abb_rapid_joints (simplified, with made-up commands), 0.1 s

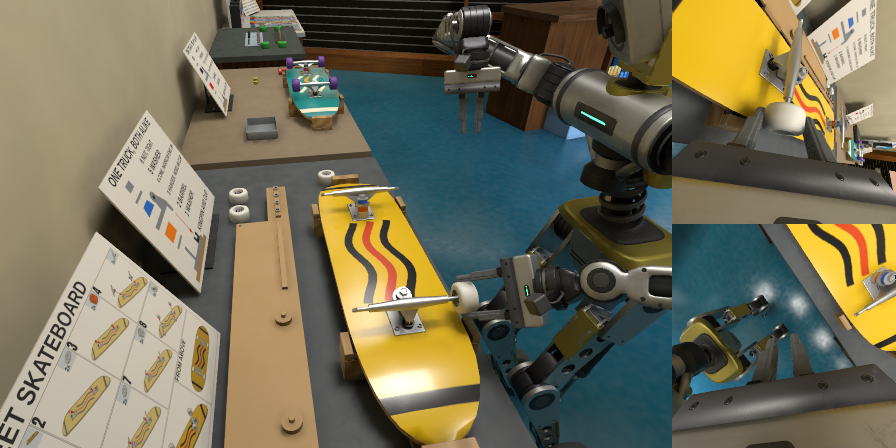R joints 112 46 -82 120 121 -89 13, 322 -100 298, -3 26 -97, 91 -40 -13, 19. L joints 87 85 -113 127 -144 13 -83, 446 235 124, 71 -51 -50, -1 -70 71, 52. Torso joints 407. Base. Camera 755 740 645, -13 -82 -56, -99 16 -1
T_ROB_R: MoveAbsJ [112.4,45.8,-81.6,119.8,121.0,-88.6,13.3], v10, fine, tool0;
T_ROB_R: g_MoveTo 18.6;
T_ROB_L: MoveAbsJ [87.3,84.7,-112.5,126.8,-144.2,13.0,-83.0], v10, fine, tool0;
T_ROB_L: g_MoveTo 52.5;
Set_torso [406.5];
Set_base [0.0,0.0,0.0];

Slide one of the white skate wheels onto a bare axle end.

T_ROB_L: MoveAbsJ [88.0,82.9,-112.5,124.5,-142.0,12.8,-84.2], v100, fine, tool0;
T_ROB_L: g_MoveTo 42.6;
